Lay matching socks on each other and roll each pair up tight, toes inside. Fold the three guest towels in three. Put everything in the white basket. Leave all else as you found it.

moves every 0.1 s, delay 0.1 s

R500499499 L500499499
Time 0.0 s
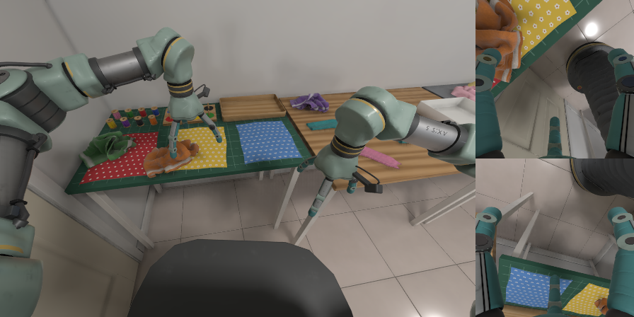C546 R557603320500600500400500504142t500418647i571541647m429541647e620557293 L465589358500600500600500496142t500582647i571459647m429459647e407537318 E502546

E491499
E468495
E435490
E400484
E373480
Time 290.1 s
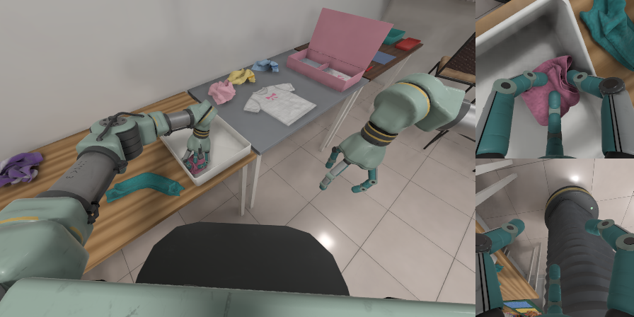C552 R566605316485598490501490400090t500447647i546526646m454526647e630549279 L452651362473593477429464439033t500528646i520488646m481489645e426574323 E503552

L500496500i501500500m490494501
L500496500t500497499i495503499m503501500
L500495500t500492498i489506497m513506498
L501495500t500499500i498501500m502500500
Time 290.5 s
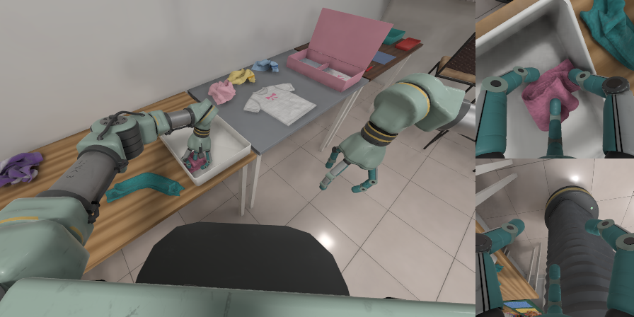C552 R566605316485598490501490400090t500447647i546526646m454526647e630549279 L452650363473593477429464439048t500529646i527485646m470484646e426574323 E503552

L501494500t500500501i499500500m500499500
L501492500t500504502i504498502m497498502
L501491500t500502501
L501488500i502499501
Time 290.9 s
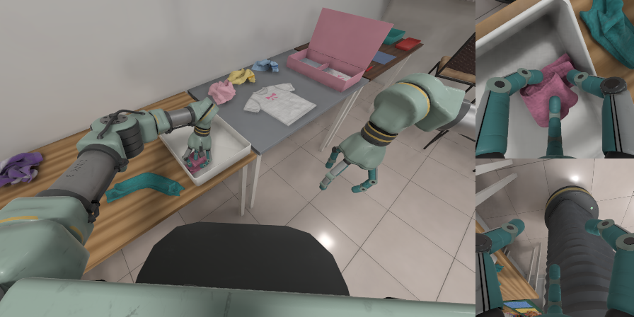C552 R566605316485598490501490400090t500447647i546526646m454526647e630549279 L453649363473593477429464439040t500528647i523487646m474485646e427573324 E503552

L501486500m501500500
L500483500
L500481500
L500480500
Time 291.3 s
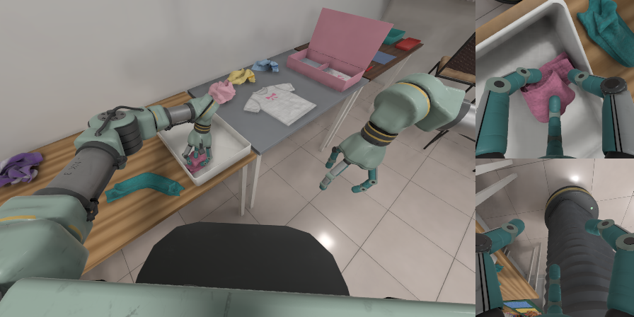C552 R566605316485598490501490400090t500447647i546526646m454526647e630549279 L453645363473593477429464439042t500528647i525486647m475485647e426570324 E503552

L500479499501501499500
L499480498501502498500
L499479498502503497500
L499479497502503497500
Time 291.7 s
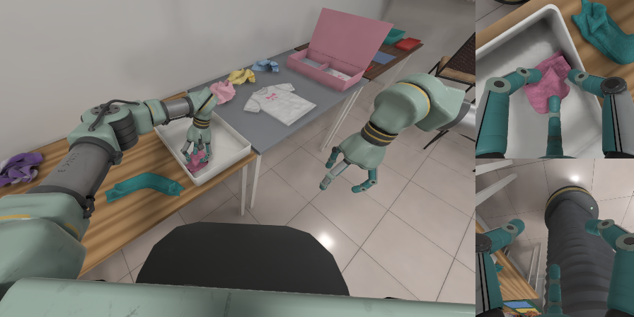C552 R566605316485598490501490400090t500447647i546526646m454526647e630549279 L454639364473594477429465440042t500529647i525486647m475485647e425567325 E503552

L499479496503504496500
L498479495503504496500
L497479495503504496500
L498481495502504497500
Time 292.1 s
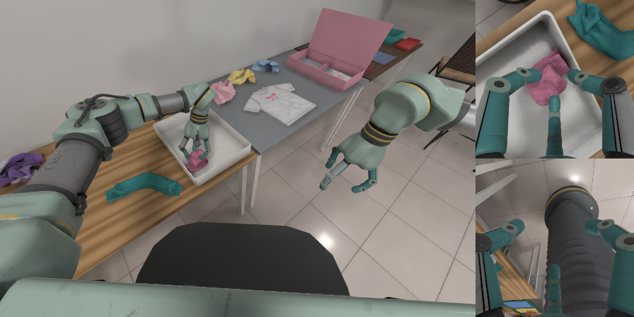C552 R566605316485598490501490400090t500447647i546526646m454526647e630549279 L453633363476595481425469441042t500529647i525486647m475485647e420563324 E503552

L498483495502504497500
L498485495
L498488496501502498500
L498492497
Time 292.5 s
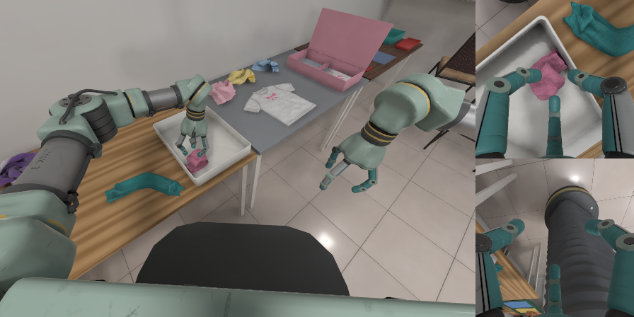C552 R566605316485598490501490400090t500447647i546526646m454526647e631549279 L453628362478596484422473444042t500529647i525486647m475485647e415560323 E503552

L499495498
hold
hold
hold
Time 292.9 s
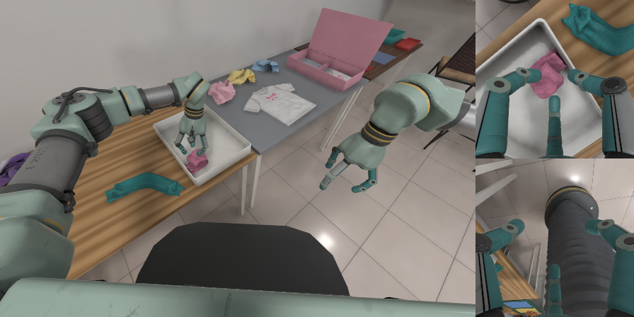C552 R566605316485598490501490400090t500447647i546526646m454526647e631549279 L453626362479597485421474445042t500529647i525486647m475485647e414559323 E503552

L497499495501504499500t500504500i503498500m497499500
L495498491501507499500t500512500i510494500m490494500
L493498485501513498500t500514500i512493500m488493500
L491498481501516497500
L490498477501520497500
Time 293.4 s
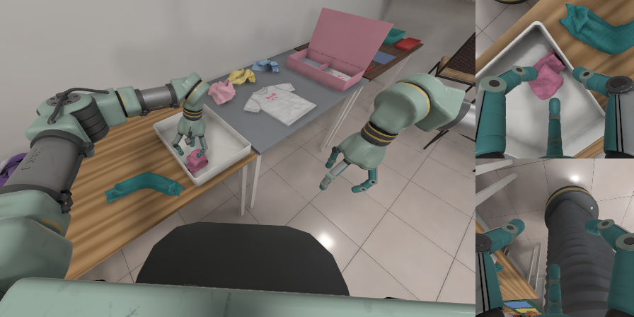C552 R566605316485598490501490400090t500447647i546526646m454526647e630549279 L452626360479597487418475449059t500538647i532482647m468481647e411559322 E503552

L489498474501522496500
L489499472501524496500
L489499473501525496500
L490499473501525496500
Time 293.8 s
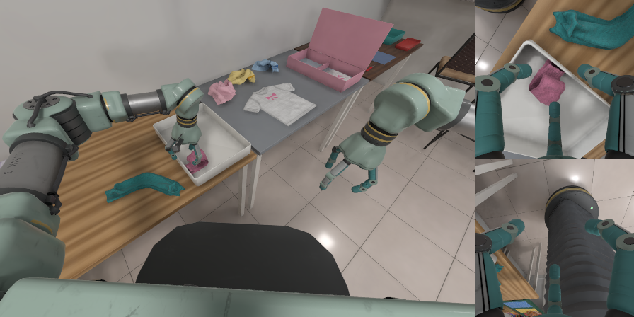C552 R566605316485598490501490400090t500447647i546526646m454526647e631549279 L449626353480598493407479469070t500543647i537479647m463478647e403558318 E503552

L491499474501525496500
L492498474500525496500
L492499474500525496500
L493501475499525496500
